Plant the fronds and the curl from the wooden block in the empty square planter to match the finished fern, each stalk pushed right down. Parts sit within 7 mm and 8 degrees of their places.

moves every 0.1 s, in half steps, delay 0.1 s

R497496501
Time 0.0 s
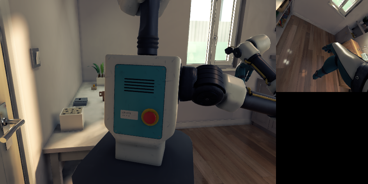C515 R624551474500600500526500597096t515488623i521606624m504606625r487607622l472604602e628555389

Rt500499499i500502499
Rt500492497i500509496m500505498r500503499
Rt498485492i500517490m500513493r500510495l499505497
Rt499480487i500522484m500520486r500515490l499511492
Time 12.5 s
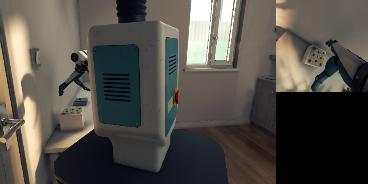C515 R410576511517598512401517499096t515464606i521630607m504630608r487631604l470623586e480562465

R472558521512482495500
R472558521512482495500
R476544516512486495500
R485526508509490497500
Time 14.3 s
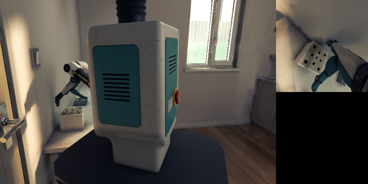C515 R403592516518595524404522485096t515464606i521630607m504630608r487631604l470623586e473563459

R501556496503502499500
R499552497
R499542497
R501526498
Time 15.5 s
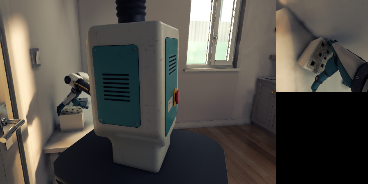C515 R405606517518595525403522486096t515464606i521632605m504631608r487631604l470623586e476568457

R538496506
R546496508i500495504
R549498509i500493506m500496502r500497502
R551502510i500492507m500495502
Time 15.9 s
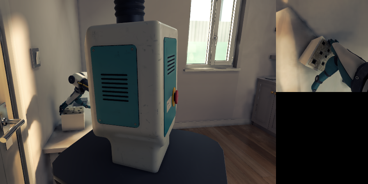C515 R411605517518595525404522486096t515464606i522634604m504633607r488633603l470623586e483569460

R545498510i499492506m500495502
R546498508i499492506m500495502r500496502
R546498508i499491506m500495502r500496502
R549500509r500496503
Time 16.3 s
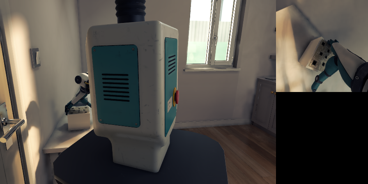C515 R417605519518595525403522486096t515464606i521631606m504632607r488632603l470623586e491569462

R549498511i499492505
R551502510m500495503r500496503
R549502509i499492505m500494503r500496503
R546500508
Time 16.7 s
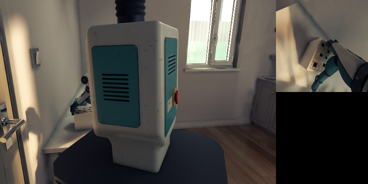C515 R425605520517595525403521486096t515464606i521629607m504631608r488631604l470623586e500567465

R548498509m499495503r500496503
R549504509
R548506509499502496500
R543510510i501492506r500493504
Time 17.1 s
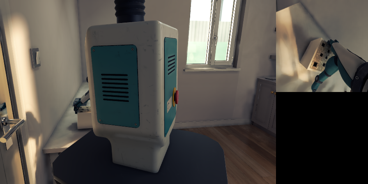C515 R431605521517595525403521485096t515464606i521627608m504630608r488632604l470623586e509564468

R525498508m499495503
Ri500497503r499494503
R504498501
R494494498i500497502
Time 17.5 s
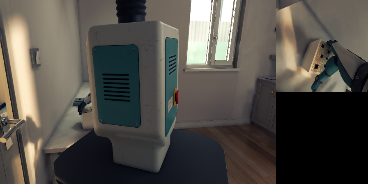C515 R433605522518595524403522485096t515464606i521627609m504629609r488631604l470623585e511563469

R490480497m500496501
R489462496i500499500
R490442497i500503498m500499500r499498502
R495432496i500505497m500501499r499500501
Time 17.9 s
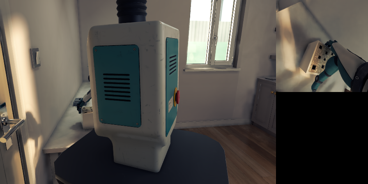C515 R431600522518595524404522486096t515464606i521626610m504626610r487626607l469624585e508562470

R499436497i500504497m500504498r500504498
R499446497
R501468498m500503499r501503498
hold
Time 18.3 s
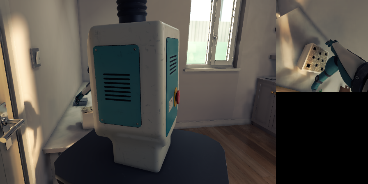C515 R431590522518595525403522486096t515464606i521629607m504630608r487630605l469624585e508559472

R501496496
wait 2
Rt500501501i500499501
Rt500505505i501494506m501497503r500492504l500499500
Rt502512511i502486513m501489510r499454510l502480516
Rt498520514i502482514m502485512r501420488l506442517
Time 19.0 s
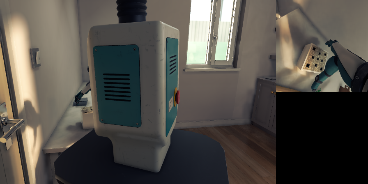C515 R431590522518595524403522486096t515467609i522626611m504629610r488624608l470622587e508559472

Rt500518511i501483510m502484511r502426464l508423487
Rt502512506i501488505m501486508r501460457l506441456
Rt501505503r500489472l503477461
Ri500498501m500495502r501498489l500497481
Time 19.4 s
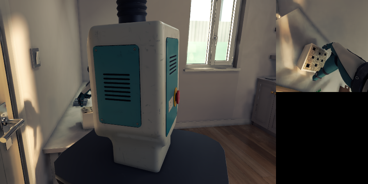C515 R431590522518595524403522486096t516487623i524606624m506609624r489541574l478539571e508559472

Rr501500496l501500498
R498492493502504501500t499513502i500483502m500487501r501500498l501500497
R491484482501514503500t499516502i500485501m500487500
R484478472503524503500i500489500m500488500
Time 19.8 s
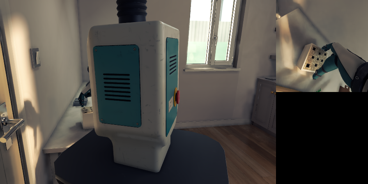C515 R430590521519595525403522488089t515493624i524595626m506599626r490540567l479539562e508559472

R480472464505534506500i500491499m500489499l500500499
R480468462504540508500i500489500m500488500
R484466459505542510500t500502498i500488500m500488500
R487466460505542510500t500508499i500488500m500488500
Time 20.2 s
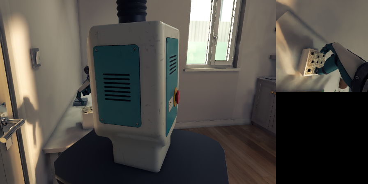C515 R427585515520595522402518511064t515504625i524582625m506584625r490540566l479539560e506563469

R491466462505540512500t500510500i500488500m500488500
R497466463504540514500t500511500i500495500m500488500
R499466464503540516500t500511500i500495500m500495500
R503468465503540516500t500511500m500496500
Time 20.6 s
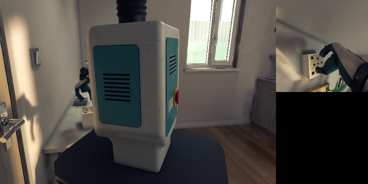C515 R425579508518596520408509537039t515515625i524570625m506569625r490540566l479539560e505568465

R506470466503538518500t501500500i500499500m500499500
R508470469503538518500t501509498i499493498m500493498r500500498l500500498
R512472470502538520500t500505500i500499500m500499500r499500500l500500499
R514472471502538520500r500500501
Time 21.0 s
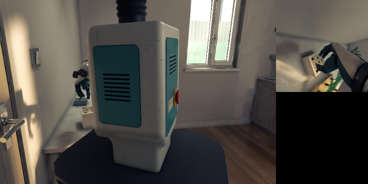C515 R426574502511598518420498560025t516524624i523565625m506565624r490540565l479539559e504572462

R515474471502538521500t500504499i500499500m500499500r500500501
R517474474502536521500t500501500i500501500m500501500l500500501
R519476474501536523500t500499500
R520476477501536523500
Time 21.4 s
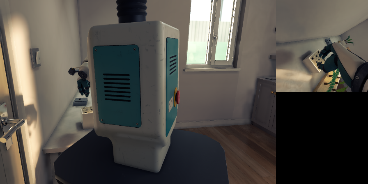C515 R428569497501598517438487577023t515528624i523566625m506565625r490540566l478539560e505575458

R522478478501536523500
R521480479500532521500
R518482483500526519500
R512486487500518513500
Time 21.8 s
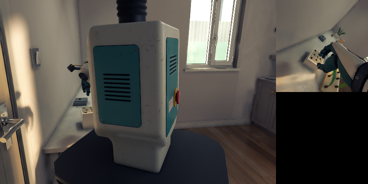C515 R432566494490598519460479589025t515527624i523567625m506567625r490540566l478539560e506578454

R507492492500510506500
hold
hold
hold
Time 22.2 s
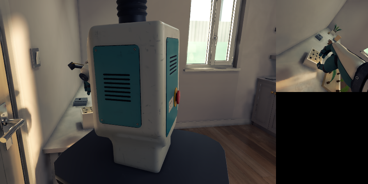C515 R433565493486597519467477591025t515527624i523567625m506567625r490540566l478539560e505579453

hold
hold
R497498497
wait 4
B498498501
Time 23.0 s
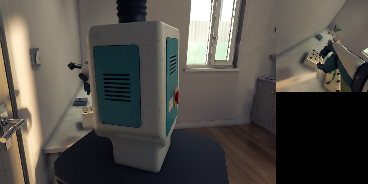C515 R433565493486597519467477591025t515527624i523567625m506567625r490540566l478539560e505579453

B494495503
B489492505
R504496499 B485488508
B481484510
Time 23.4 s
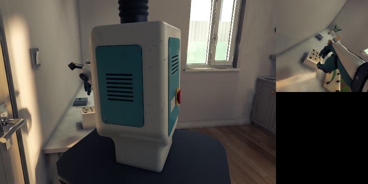C515 R435565493486597519466477591025t515527624i523567625m506567625r490540566l478539560e509579455

B477481512
B473479513
B470476515
B468474516
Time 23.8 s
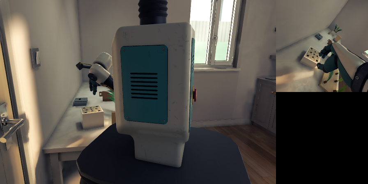C515 R443565495486597519462477590025t515527624i523567625m506567625r490540566l478539560e518579460

B466472517
B463470519
B462469520
B461468520
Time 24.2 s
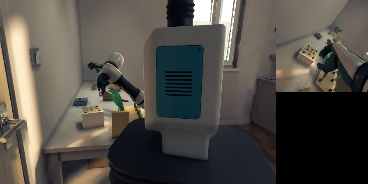C515 R454565498485597518458477588025t515527624i523567625m506567625r490540566l478539560e531579467

B460467520
B460467520
B461468520
B462469520
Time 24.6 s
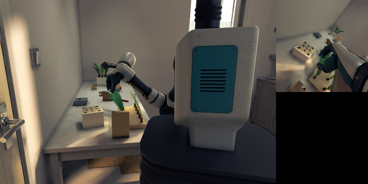C515 R466565503484597517453477585025t515527624i523567625m506567625r490540566l478539560e545579476

B463470519
B466472517
B468473516
B471476515
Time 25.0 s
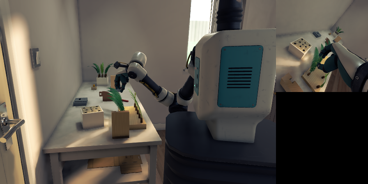C515 R477565507482597516448477582025t515527624i523567625m506567625r490540566l478539560e556579484

B473478514
B477482512
B481485510
B486488507
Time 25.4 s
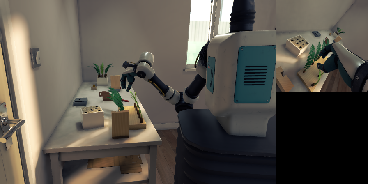C515 R484565511482597515445477580025t515527624i523567625m506567625r490540566l478539560e564580490

B490491505
B494495503
hold
hold
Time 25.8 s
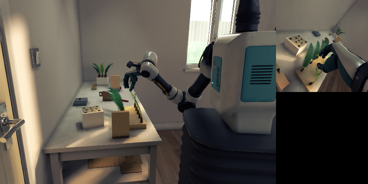C515 R487565513482597515444477579025t515527624i523567625m506567625r490540566l478539560e566580492

hold
hold
hold
hold
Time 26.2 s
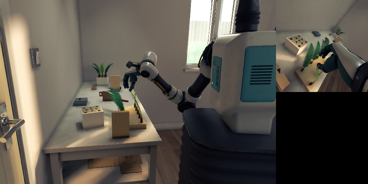C515 R486565512482597515444477579025t515527624i523567625m506567625r490540566l478539560e566579493

hold
hold
R511500493499508504500
R522504490499516508500
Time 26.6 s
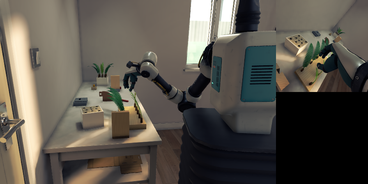C515 R487565512482597515444477580025t515527624i523567625m506567625r490540566l478539560e567580492

R535512490498524514500
R541516490496530518500
R543520491494534519500
R542522488492534518500
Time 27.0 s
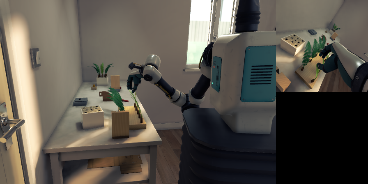C515 R493568511475595517460474588025t515527624i523567625m506567625r490540566l478539560e573584488

R539526489492532518500
R537528489491532520500
R535530490491532520500
R534530492490534520500
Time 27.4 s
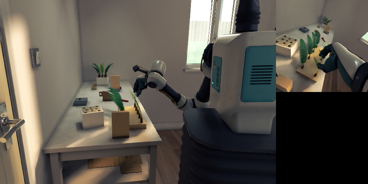C515 R500573510466592518484476596025t515527624i523567625m506567625r490540566l478539560e581588481

R533534494490534518500
R533536494491534516500
R533542496491534516500
R532544498491534516500
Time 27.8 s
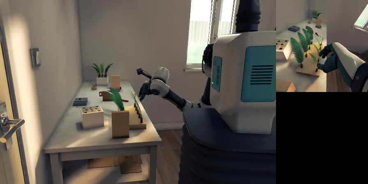C515 R506580509460589520508481598025t515527624i523567625m506567625r490540566l478539560e588591474

R530550497493536517500
R527552496493534517500
R520562498493534517500
R515564500493534517500
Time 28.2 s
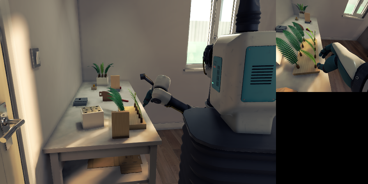C515 R512590509455586525532489594025t515527624i523567625m506567625r490540566l478539560e595592466

R506562502493530515500
R499552502494522511500
R497538503496514507500
R497522501499508504500
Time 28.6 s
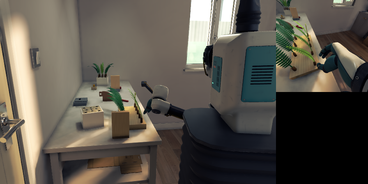C515 R513601510452583530549497587025t515527624i523567625m506567625r490540566l478539560e596593462

R498508499499504502500
hold
hold
hold
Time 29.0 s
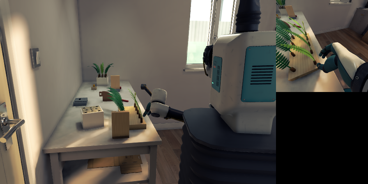C515 R513604510452582531552498586025t515527624i523567625m506567625r490540566l478539560e596593461

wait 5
R491510503
R482524509
R475536513499500497500
R475536513
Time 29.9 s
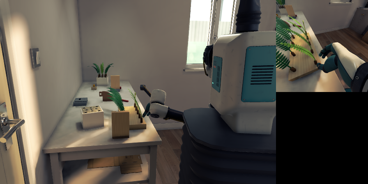C515 R511607512452582531552498586025t515527624i523567625m506567625r490540566l478539560e595593462

R479532512
R484526510
R490516505
R493508502
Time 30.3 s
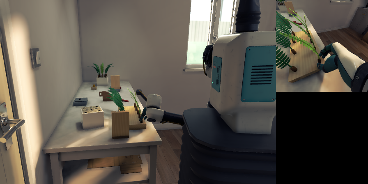C515 R507613514453583530552498586025t515527624i523567625m506567625r490540566l478539560e592594463

hold
hold
hold
Rt500504500i500496500m500496500
hold
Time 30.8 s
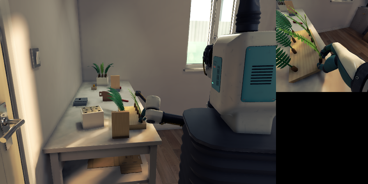C515 R506614514453583530552498586025t515527624i523567625m506567625r490540566l478539560e592594463

Rt500504500i500496500m500496500
Rt500503500i500496500m500496500
Rt500503500i500496500m500496500
Rt500503500i500495500m500496500
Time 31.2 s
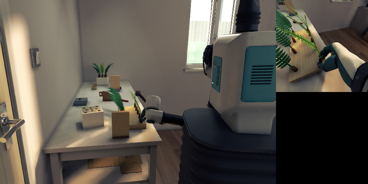C515 R506614514453583530552498586015t515532624i524561625m506561625r490540566l478539560e592594463

Rt500503500i500495500m500496500
Rt499504500i500495500m500495500
Rt499500500i500499500m500499500
R499498497t500506498i499498499m500498499r500500499l501500499
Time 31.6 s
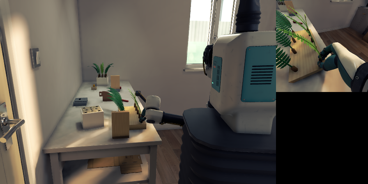C515 R507614514453583531552498586009t515533625i524557626m506557626r490540566l478539560e592594463

Rt501512496i499496498m500496497r500500497l501500497
Rt502515495i499494497m500494496
Rt501513496r500500497l501500497
Rt501513496i499493498m499493497r500500497l501501497
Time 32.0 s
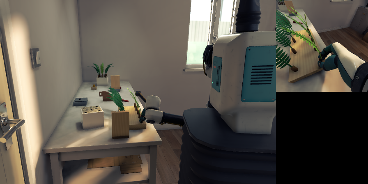C515 R506614514453583530552498586007t515535624i524557625m507558625r490540564l479539557e592594463

Rr500500497
Rr500500497l500500498
Rr500500497l500500498
hold
hold
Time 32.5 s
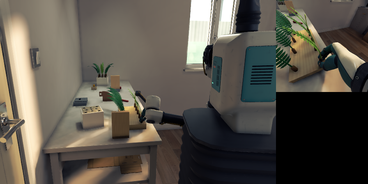C515 R506614514453583530552498586007t515535624i524556625m506558625r490540558l479540553e592594463

Rr500501498l500501499
R500498500
hold
Rt502513496r499501499l500501499
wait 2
